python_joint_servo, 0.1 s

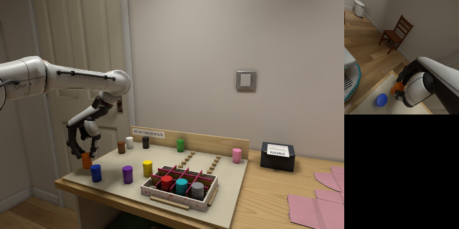R joints -2 6 92 0 112 -141, 493 141 104, 0 0 -100, -26 97 0, 25, tips 22 42 176, 34 88 178, 9 89 177, -14 58 83, -30 58 75. Torso joints 243. Base. Camera -26 -471 410, 88 42 -22, 43 -90 -2
arm.servo_j([-0.036, 0.102, 1.601, -0.008, 1.947, -2.467])
arm.gripper.move(0.025)
arm.move_thumb(0.022, 0.042, 0.176)
arm.move_index(0.034, 0.088, 0.178)
arm.move_middle(0.009, 0.089, 0.177)
arm.move_ring(-0.014, 0.058, 0.083)
arm.move_little(-0.030, 0.058, 0.075)
torso.move(0.243)
base.move(0.000, 0.000, 0.000)

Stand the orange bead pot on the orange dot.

arm.servo_j([0.002, 0.092, 1.531, -0.053, 2.037, -2.463])
arm.gripper.move(0.010)
arm.move_thumb(0.025, 0.075, 0.164)
arm.move_index(0.031, 0.072, 0.172)
arm.move_middle(0.008, 0.073, 0.171)
arm.move_ring(-0.015, 0.059, 0.080)
arm.move_little(-0.030, 0.059, 0.073)
